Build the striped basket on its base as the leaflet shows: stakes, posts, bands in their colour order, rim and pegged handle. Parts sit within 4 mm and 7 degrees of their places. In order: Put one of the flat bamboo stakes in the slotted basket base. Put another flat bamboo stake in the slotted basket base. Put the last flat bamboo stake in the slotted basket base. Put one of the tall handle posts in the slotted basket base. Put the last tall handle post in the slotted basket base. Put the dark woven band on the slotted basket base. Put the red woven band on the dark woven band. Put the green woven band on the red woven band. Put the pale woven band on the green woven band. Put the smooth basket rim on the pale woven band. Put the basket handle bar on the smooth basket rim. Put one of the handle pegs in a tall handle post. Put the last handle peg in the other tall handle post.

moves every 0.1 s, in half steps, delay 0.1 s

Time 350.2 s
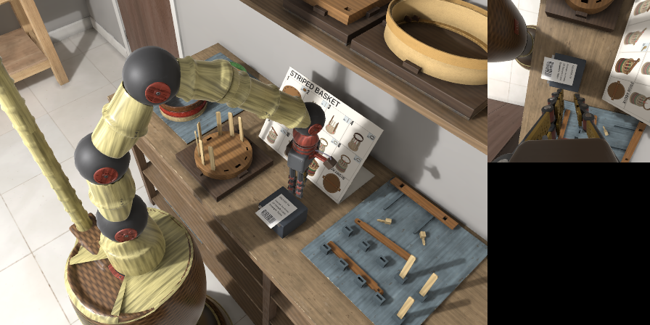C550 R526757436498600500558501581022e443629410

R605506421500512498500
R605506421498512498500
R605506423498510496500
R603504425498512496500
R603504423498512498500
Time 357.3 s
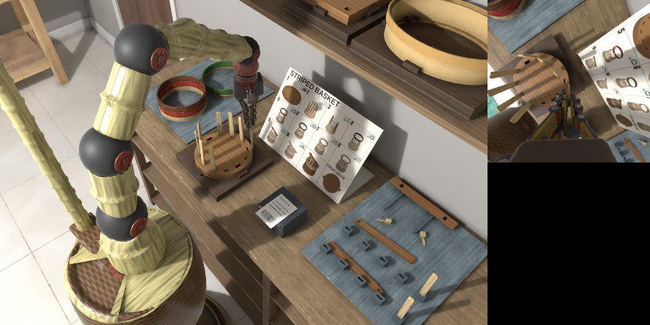C550 R488756508503600499599498516004e433632435

hold
Re511498514
hold
hold
hold
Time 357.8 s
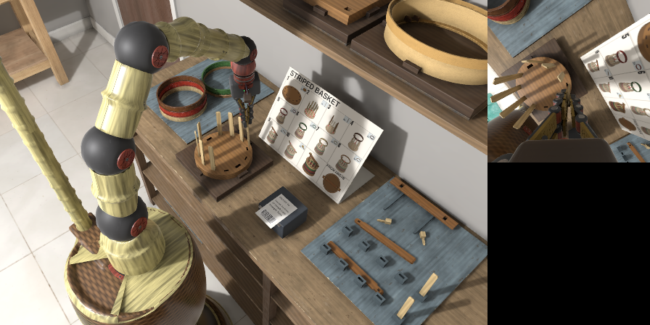C550 R486757510502600500599498516004e434632436

R496500496
R492502496
R492504496
R494506496
R496508496
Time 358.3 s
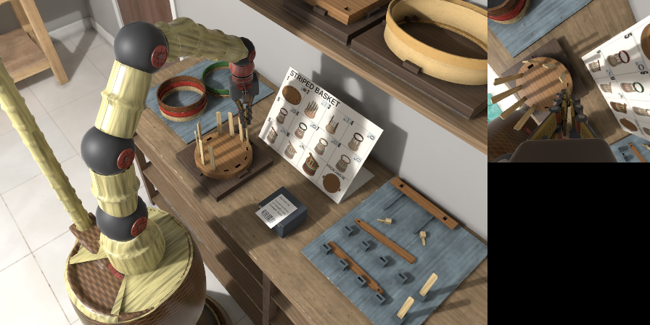C550 R485758510502600500599498516004e433632436

R498508496
R498508496
R500508496
R500508496
R500508496
